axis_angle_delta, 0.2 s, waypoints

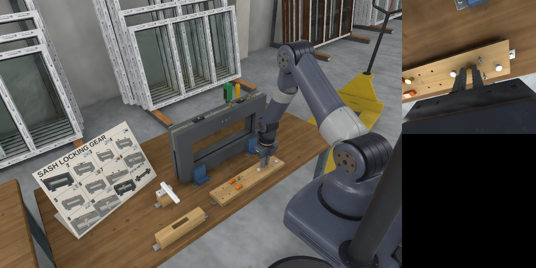R 471 -105 778, -1 0 -100, 0 -100 0, 15. Base. Camera -145 659 1629, 68 -46 -57, -59 -81 -6

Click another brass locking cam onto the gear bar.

position: 0.0 0.0 0.6; rotation: 0.72 -0.65 -0.27 0.5; gripper: 0.0
base: -0.1 0.1 0.0
